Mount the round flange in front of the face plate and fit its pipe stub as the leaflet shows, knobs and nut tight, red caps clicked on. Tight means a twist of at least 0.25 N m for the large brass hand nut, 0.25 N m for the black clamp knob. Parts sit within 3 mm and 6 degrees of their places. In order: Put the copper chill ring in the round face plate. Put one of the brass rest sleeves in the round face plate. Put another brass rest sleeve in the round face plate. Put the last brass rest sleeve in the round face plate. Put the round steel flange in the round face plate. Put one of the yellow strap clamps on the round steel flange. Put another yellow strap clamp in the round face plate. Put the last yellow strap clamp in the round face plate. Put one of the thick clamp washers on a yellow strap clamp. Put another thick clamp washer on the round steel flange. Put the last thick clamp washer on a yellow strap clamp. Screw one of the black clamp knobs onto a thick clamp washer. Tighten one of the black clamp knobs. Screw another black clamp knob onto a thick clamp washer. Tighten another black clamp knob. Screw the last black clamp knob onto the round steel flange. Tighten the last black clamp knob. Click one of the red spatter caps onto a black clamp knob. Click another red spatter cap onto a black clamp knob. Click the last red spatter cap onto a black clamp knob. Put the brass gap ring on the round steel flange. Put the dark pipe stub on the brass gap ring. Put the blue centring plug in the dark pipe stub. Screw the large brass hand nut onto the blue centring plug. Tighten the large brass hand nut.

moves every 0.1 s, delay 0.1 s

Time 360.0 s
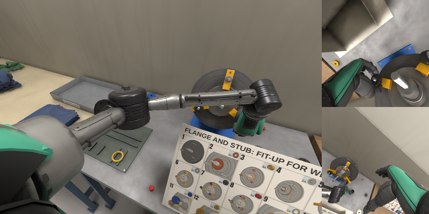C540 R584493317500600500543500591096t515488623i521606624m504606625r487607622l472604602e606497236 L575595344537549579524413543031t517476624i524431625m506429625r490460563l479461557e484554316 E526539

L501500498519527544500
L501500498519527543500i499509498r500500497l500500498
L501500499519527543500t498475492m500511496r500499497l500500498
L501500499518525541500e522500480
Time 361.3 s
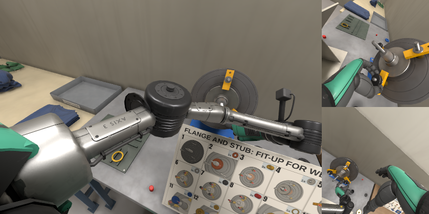C540 R584493317500600500543500591096t515488623i521606624m504606625r487607622l472604602e606497236 L575595344535550579591460484035t518478625i524430625m506428625r490458557l478459552e502548305 E526539

L500501499488484473500t500501500i500498500m500498500
L499501500483476461500t499505500i500494500m500495500r500500501l501500501e477507518
L498500501480472456500t499507500i499492500m500495500r500502503l501501504e469500524
L498500501479471455500t498505500i499494500r500501506
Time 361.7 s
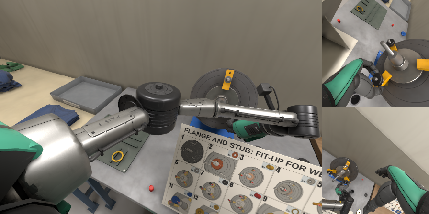C540 R584493317499600500543500591096t515488623i521606624m504606625r487607622l472604602e606498236 L575595344536550579565426517043t517482625i524425625m507424625r490459558l478460553e493550312 E526539

L499500500479472454500i500498500l500500502e458516521
L499501500479472454500t499500500r500499503l500500502
L500500500479472454500r500500502
L500501500481473457500r500500502l500500502e457541500
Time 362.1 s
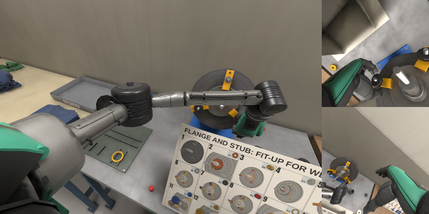C540 R584493317500600500543500591096t515488623i521606624m504606625r487607622l472604602e606498236 L575596344536550579504414552050t515486625i524421625m507422625r490460564l478460556e480556318 E526539

L499500500488483473500l500500502
L499500500495494489500
hold
hold
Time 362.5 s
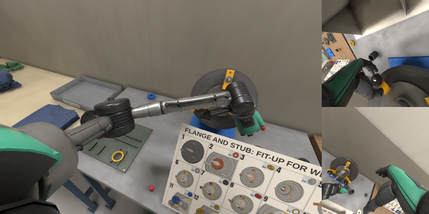C540 R584493317500600500542500591096t515488623i521606624m504606625r487607622l472604602e606497236 L575595344536550579457434561049t515485625i524421625m507422625r490460566l478461559e468566318 E526539

hold
hold
L499500500501500501500t500494500i500506500m500506500
L500500500501501502500t500489500i500511500m500512500
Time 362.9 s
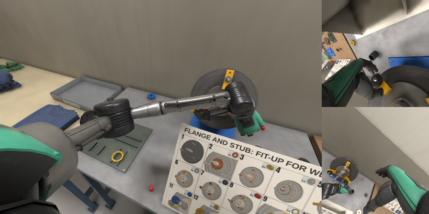C540 R584493317500600500543500591096t515488623i521606624m504606625r487607622l472604602e606497236 L575596344536550579458433561049t515485625i524422625m507422625r490460566l478461559e468566318 E526539

L500499499503505507500t500498500i500502500m500502500
L500499500506509514500t500493499i499502500m500503499r500500499
L501499500513517526500t501483496i499505499m500507497r500500497l501500498
L501499500518524538500t502474493i499511498m499512496
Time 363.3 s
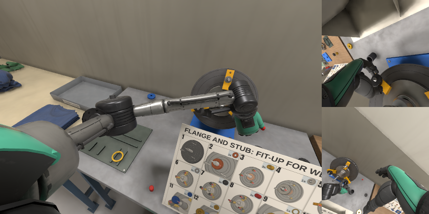C540 R584493317500600500543500590096t515488623i521606624m504606625r487607622l472604602e606497236 L575596344536550579474424560035t516478624i524428625m507428625r490460565l478461559e474561318 E526539

L501499499520528545500t500479494i499508498m499509497r500500497l501500497
L501499499520528546500t499478493i499508498m500510496r500500497
L501500498520529546500l500500498
L501500498520529546500r500500497l500500498
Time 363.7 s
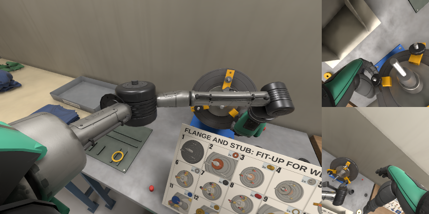C540 R584493317500600500543500590096t515488623i521606624m504606625r487607622l472604602e606497236 L575595344537549579537414536031t518476624i523431625m506429625r491460561l479460556e488551315 E526539

L501500499521529546500t498478494l500499498e533492476
L501500498520526543500r499499497l500499498e523505478
L501500498512516528500
L500501498505506511500t497478493l500499498
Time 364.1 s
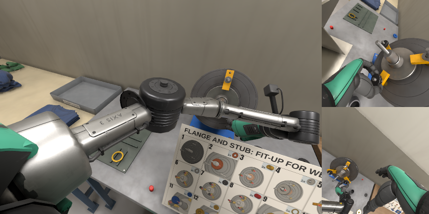C540 R584493317500600500543500590096t515488623i521606624m504606625r487607622l472604602e606498236 L575595344536550579590458485031t518476624i523431625m506429625r490459558l479459553e502548305 E526539

L500501498501502502500
Lr500499499
hold
Lt497483496i499506499m500508498
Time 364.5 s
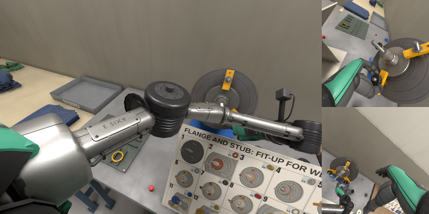C540 R584493317500600500543500591096t515488623i521606624m504606625r487607622l472604602e606497236 L575595344536550579591462482031t517476624i523431625m506429625r490459556l478459551e502548305 E526539

L500501498499500499500t499494499i500502500m500503500
L500501498499499498500t500501500i500499500m500499500r500501500
L500501499497496493500t500501500i500499500
L500501499493491486500t500501500i500498500m500498500
L499501499487483473500t500502500i500498500m500498500
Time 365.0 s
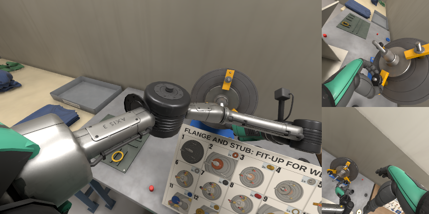C540 R584493317500600500543500591096t515488623i521606624m504606625r487607622l472604602e606497236 L575595344536550579589456487036t518479624i524429625m507427625r490459557l478459551e501549306 E526539

L499500500483476462500t499506500i500494500m500494500r500500502l500501501e476504518
L498500501480472456500t498507500i500493500m500495500r500499504l501502503e470502523
L499500501479472454500t498505500i500495500r500500504l501502505
L499500501479472454500t498501500
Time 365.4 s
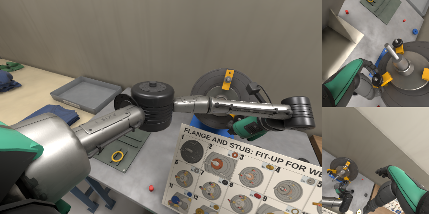C540 R584493317499600500543500591096t515488623i521606624m504606625r487607622l472604602e606498236 L575596344536550579550418529048t516485624i524422625m507422625r490459559l479460554e489552314 E526539

L499500500479471454500r500500502
L499500500479471455500r500500502l500500502
L499500500481474457500r500500502
L499500500488483472500r500500502l500500502
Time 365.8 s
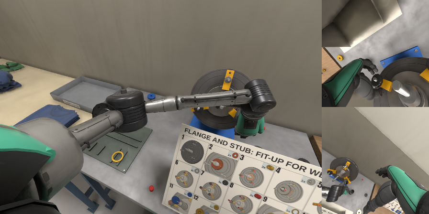C540 R584493317500600500543500591096t515488623i521606624m504606625r487607622l472604602e606498236 L575596344535550579476423560049t515485624i524421625m507421625r490459563l479461557e471565317 E526539

Lr500500502l500500502
L501499500r500500502
Lr500500502
hold
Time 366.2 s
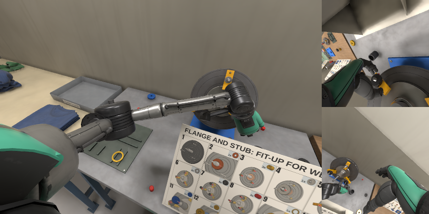C540 R584493317500600500543500591096t515488623i521606624m504606625r487607622l472604602e606498236 L575596344536550579458433561049t515485624i524421625m507421625r490459565l478461559e469568317 E526539

hold
Lt500494500i500505500m500505500
L499500500501501502500t500489500i500511500m500511500
L500500500503505507500t500495500i500505500m500505500
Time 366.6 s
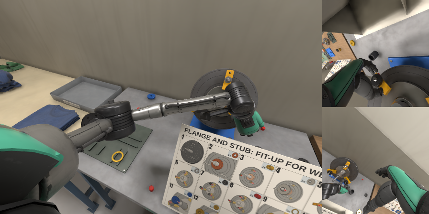C540 R584493317500600500543500591096t515488623i521606624m504606625r487607622l472604602e606498236 L575596344536550579458433561043t515482625i524424625m507424625r490459566l479461559e469567317 E526539

L500499500507509514500t500493499i499502500m500502499r500500499l500500499
L500499500512517526500t501484496i499504499m499506498r500500497l501500498
L501500500517524538500t501479494i499508498m499509497l501500497
L501499499520528544500t500479494i499509498m500510497r500500497
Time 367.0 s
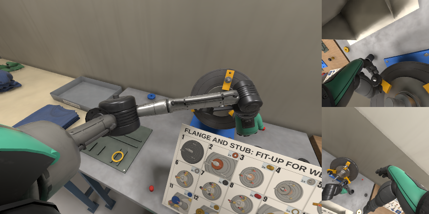C540 R584493317500600500543500590096t515488623i521606624m504606625r487607622l472604602e606498236 L575596344537549579490418556032t517476624i523430625m506428625r490459564l479461558e479559317 E526539

L501500498521529546500t499478494m500510497r500500497l501500497
L502500498521528546500r500500497
L501500498520528546500r500500497l500500498
L501500499520528546500t497478493r500500497l500500498
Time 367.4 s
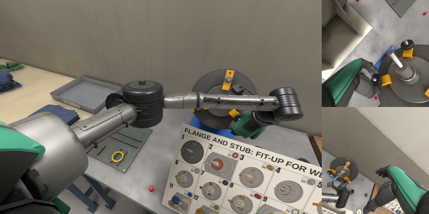C540 R584493317500600500543500590096t515488623i521606624m504606625r487607622l472604602e606498236 L575595344537549579561423519031t518476624i523431625m506429625r490460560l480461555e495548311 E526539

L501500499519527544500e524502479
L501501498512517528500r499499498l500499498
L500501498505506511500
hold
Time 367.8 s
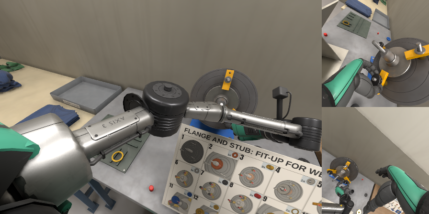C540 R584493317500600500543500590096t515488623i521606624m504606625r487607622l472604602e606497236 L575595344536550579591462483031t517476624i523431625m506429625r490459558l479460552e502548305 E526539

Lt497479493r500499499l500499499
Lt497484496i500506499m500507498
Lt499494499i500502500m500503499
L500502498499499498500t501500500i500499500m500499500r500501501l500501501
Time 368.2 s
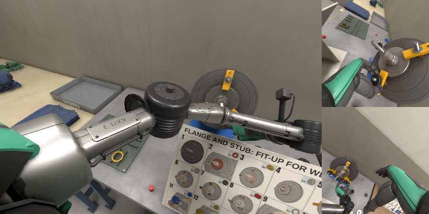C540 R584493317500600500543500591096t515488623i521606624m504606625r487607622l472604602e606497236 L575595344535550579591462483032t517476624i523431625m506429625r490458557l478459551e502548305 E526539

L500502499496496493500t500501500i500499500m500499500
L500501499493492486500t499501500i499498500m500498500
L499500500488484473500t499501500i499498500m500497500
L499500501483476462500t499505500i500494500m500494500r500500501l501500501e477504518
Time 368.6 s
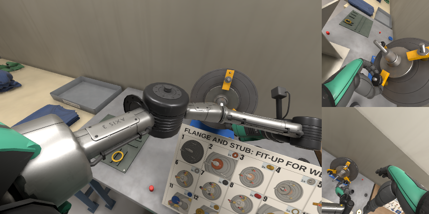C540 R584493317500600500543500591096t515488623i521606624m504606625r487607622l472604602e606497236 L575595344536550579585449494037t517479624i523428625m506427625r490459558l478460552e499550307 E526539

L498500501480472456500t499507500i500493500r500500504l501500502e471501523
L499500500479471454500t499506500i501495500r500501504l501501505
L499500500479472454500t499502500r500502503
L499500500479472454500r500500502l500500503e454527515
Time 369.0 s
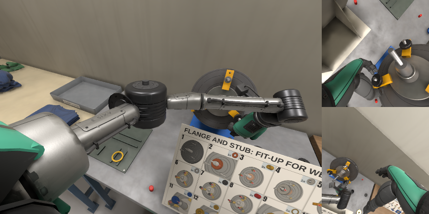C540 R584493317500600500543500591096t515488623i521606624m504606625r487607622l472604602e606498236 L575596344536550579542416534049t516485624i523421625m506421625r490460561l479461555e489551314 E526539

L499500500479471454500r500500502l500500502
L500500500480473457500r500500502l500500502e457540499
L499500500488483472500r500500502
L499500500496494489500
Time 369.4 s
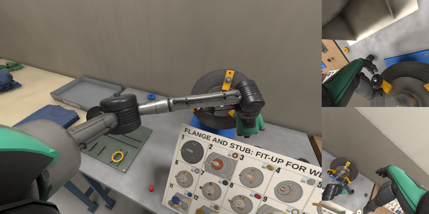C540 R584493317500600500543500590096t515488623i521606624m504606625r487607622l472604602e606498236 L575596344536550579468427561049t515485624i524421625m506421625r490461564l479461559e472565317 E526539

Lr500499501
L501500500r500499501
hold
hold
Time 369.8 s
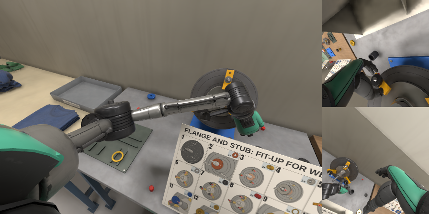C540 R584493317500600500543500591096t515488623i521606624m504606625r487607622l472604602e606497236 L575596344536550579458433561049t515485624i524421625m506421625r490460566l479461559e468568317 E526539

Lt500494500i500505500m500505500
L500500500501501502500t500489500i500511500m500511500
L500500500503504507500t500489500i500511500m500511500
L500499500506509514500t500494499i500502500m500502499
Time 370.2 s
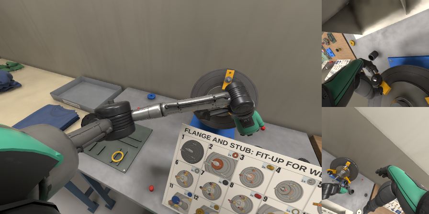C540 R584493317500600500543500591096t515488623i521606624m504606625r487607622l472604602e606497236 L575596344536549579460432561036t515479625i524429625m506428625r490460566l479461559e470567317 E526539

L500499500512517527500t500486497i499503499m500505498r500500497l500499498
L501500500518524538500t501477493i498508498m500509496l501500497
L501499499520528544500t500477493i499509498m500511496r500500497l501500497
L501500499520529546500t499475492i499511497m500513496r500500497l501499498
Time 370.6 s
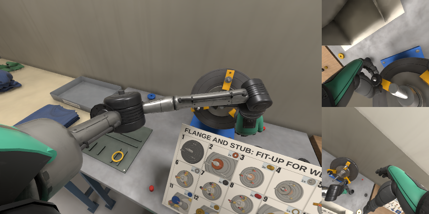C540 R584493317500600500543500591096t515488623i521606624m504606625r487607622l472604602e606497236 L575595344537549579508413549032t517476624i523431625m506429625r490460563l479461557e483555316 E526539

L501500499520529546500r500500497l500500498e544472482
L501500498521528546500r500500497l500500498
L501500499521528546500i499510498r500500497l500500498
L501500499519527543500e524504479
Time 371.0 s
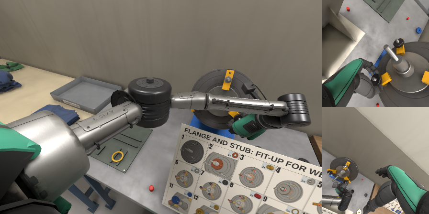C540 R584493317500600500543500590096t515488623i521606624m504606625r487607622l472604602e606498236 L575595344537549579574433507031t518476624i524431625m506429625r490460560l479460554e499546308 E526539

L501500499512517528500t498475492r500499498l500499498
L500501498505506511500
L500501499501501502500
Lt497478494i499508498m500511497r499499499l500499499
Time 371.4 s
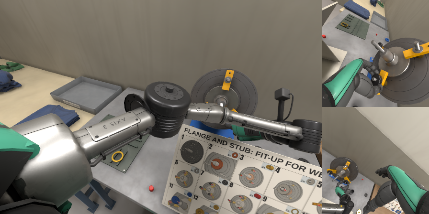C540 R584493317500600500543500591096t515488623i521606624m504606625r487607622l472604602e606498236 L575595344536550579591462483031t517476624i524431625m506429625r491459557l479459552e502548305 E526539

Lt497475493i499510498m500512496
Lt498481495i499507498m500509497r500499499
Lt499493499i499502500m500503499r501500500
L500501499499499498500t501500500i500499500m499500500l500501501
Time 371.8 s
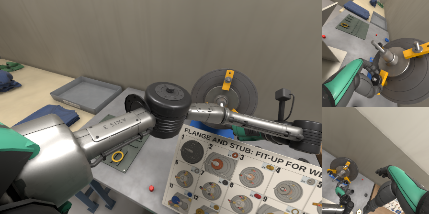C540 R584493317500600500543500591096t515488623i521606624m504606625r487607622l472604602e606498236 L575595344536550579591462483032t517477624i524431625m506429625r490458556l478458551e502548305 E526539

L500501499496496493500t500501500i500499500m500499500r500501501
L500501499493492486500t500501500i500498500m500498500
L499501500488484473500t500501500i500498500m500498500
L499500501483476462500t500505499i500494500m500495500r500500501l501500501e477505518
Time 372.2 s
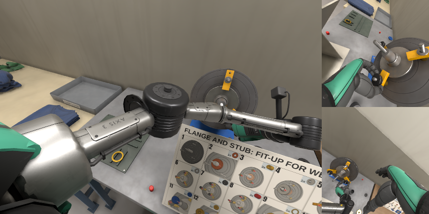C540 R584493317500600500543500591096t515488623i521606624m504606625r487607622l472604602e606498236 L575596344536550579585449493037t517479625i524428625m506427625r491459557l478459552e499550307 E526539

L498500501480472456500t499507499i499493500m500495500r500501504l500500503e470499524
L499500500479471454500t498506500l500501503
L499500500479471454500t498502500i500498500r500502503l500500503
L499500500479472454500r500500502l500500503
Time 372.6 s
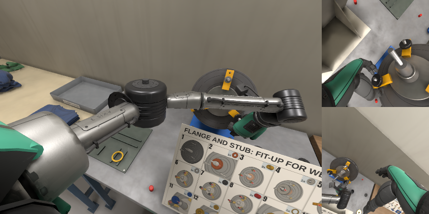C540 R584493317500600500543500591096t515488623i521606624m504606625r487607622l472604602e606498236 L575596344536550579533414539050t516486624i523421625m506422625r491460561l478460555e485554316 E526539

L499500500479472454500r500500502l500500502
L499500500480473457500r500500502l500500502e457540499
L499500500488483473500r499499503l501501502
L500499500496494489500
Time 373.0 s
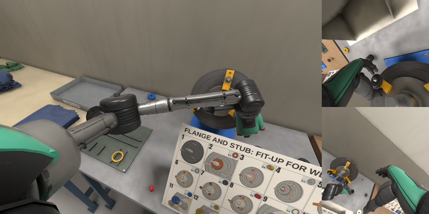C540 R584493317500600500543500591096t515488623i521606624m504606625r487607622l472604602e606498236 L575596344536550579462431561049t515486624i524421625m506421625r491461564l478460558e469567317 E526539

L501499500
Lr500500501
hold
hold
